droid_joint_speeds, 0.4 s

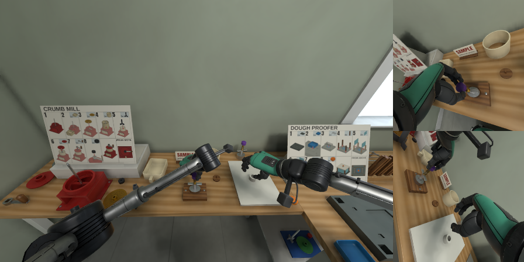R joints 27 81 -42 127 48 -29 11, 464 -226 172, 38 -1 -93, 69 67 28, 29, tips 15 25 124, 24 69 125, 7 69 126, -9 40 66, -21 39 59. L joints 49 11 -62 97 8 -109 86, 485 0 136, 0 -1 -100, -86 -51 0, 22, tips 15 -27 125, 25 -64 126, 6 -65 126, -10 -40 66, -21 -39 60. Torso joints 319. Base. Camera 115 -2 596, 84 -1 -54, -1 -100 0

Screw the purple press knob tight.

[0.00, 0.00, 0.00, 0.01, 0.00, -0.01, 0.01, 0.70, 0.000, 0.000, 0.000, 0.000, 0.000, 0.000, 0.000, 0.000, 0.000, 0.000, 0.000, 0.000, 0.000, 0.000, 0.000, 0.03, 0.32, -0.06, 0.28, 0.26, 0.47, -0.52, 0.93, 0.001, -0.017, -0.004, -0.002, 0.004, -0.002, 0.000, 0.006, -0.003, 0.000, 0.000, -0.011, 0.002, -0.002, -0.012, -0.002, 0.000, 0.000, 0.000]
